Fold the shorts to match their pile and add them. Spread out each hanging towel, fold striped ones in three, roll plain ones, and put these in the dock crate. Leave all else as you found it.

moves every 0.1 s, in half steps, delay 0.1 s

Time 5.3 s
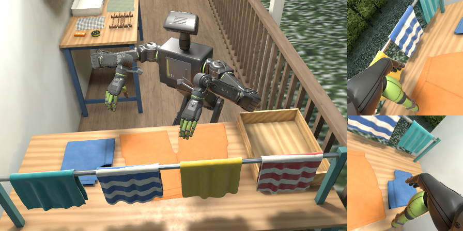C541 R426751567500600499451500413096t515488623i521606624m504606625r487607622l472604602e389731641 L512741509500600499550501587096t515512623i521394624m504394625r487393622l472396602e586735546

hold
hold
hold
hold
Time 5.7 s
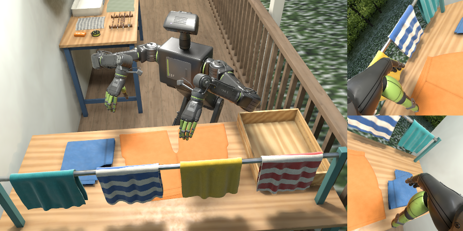C541 R425752565500600500451500413096t515488623i521606624m504606625r487607622l472604602e389732641 L511742507500600500550500587096t515512623i521394624m504394625r487393622l472396602e585735546

hold
hold
R500500500
R504502499499500498500
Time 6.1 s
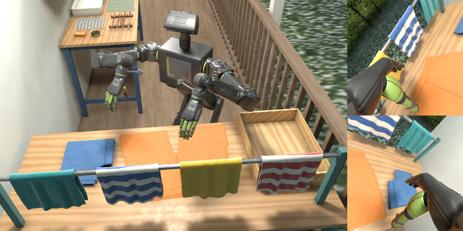C541 R426752565500600500451500413096t515488623i521606624m504606625r487607622l472604602e389732641 L511741508500600499550500587096t515512623i521394624m504394625r487393622l472396602e585735546

R510504499500498494500
R516506497498496488500
R521510493497496484500e500506500
R527514492498496482500e500504500
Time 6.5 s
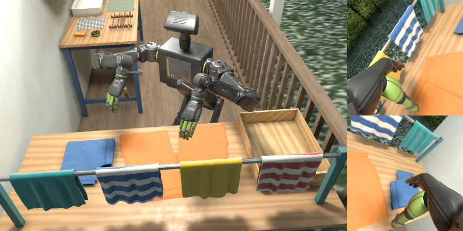C541 R428753564506600499452503412096t515488623i521606624m504606625r487607622l472604602e389733641 L511741508500600499550500587096t515512623i521394624m504394625r487393622l472396602e585735546

R533514492497494478500e501510497
R541516489496494472500e501514497
R546516488496496468500e499520498
R551514488497496463500e498520501
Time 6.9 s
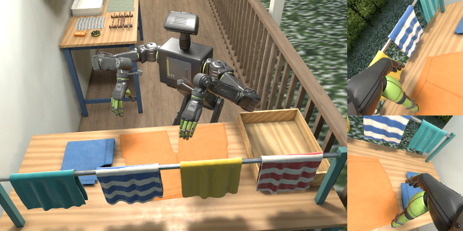C541 R437757561524597498457509410096t515488623i521606624m504606625r487607622l472604602e389736640 L511742508500600499550500587096t515512623i521394624m504394625r487393622l472396602e585735546

R555512487498496459500e501520497
R557510489498498454500e500522500
R561504487499500448500e500524500
R561494487497502444500e497524505
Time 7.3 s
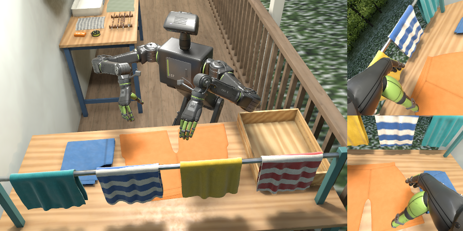C541 R453759558558581498465523409096t515488623i521606624m504606625r487607622l472604602e389740640 L511741508500600499550500587096t515512623i521394624m504394625r487393622l472396602e585735546

R560490485500504439500e502530499
R556482485501508437500e499532504
R549472483502510432500e503530501
R540468481505512427500e500532506
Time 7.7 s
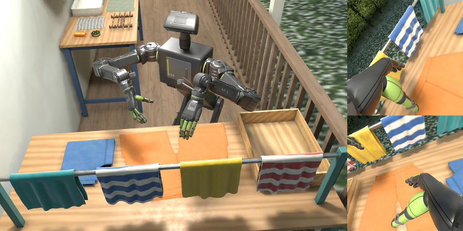C541 R465755554586552495473536411096t515488623i521606624m504606625r487607622l472604602e389746641 L511741508500600499550500587096t515512623i521394624m504394625r487393622l472396602e585735546

R528458477507516422500e502534506
R513456473510520419500e502532506
R494452468514524416500e502532508
R474452464519526412500e502528508
